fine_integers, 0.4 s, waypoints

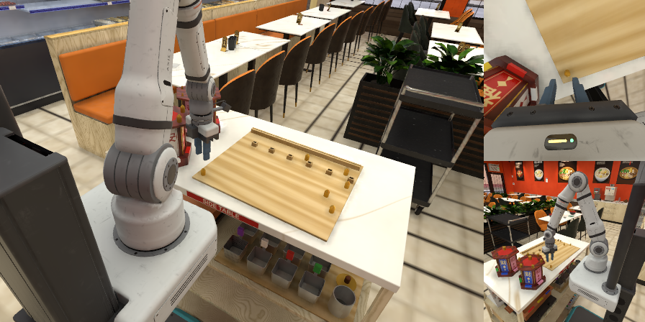R 393 95 989, 1 0 -100, -34 -94 0, 32. Base. Camera -255 -366 1528, 73 36 -58, 48 -88 6
39251,9503,98879,-30911,5449,-113,3177,0,0,0

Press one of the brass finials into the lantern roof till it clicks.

38418,9149,96585,-30920,5442,-68,3177,-11,0,0
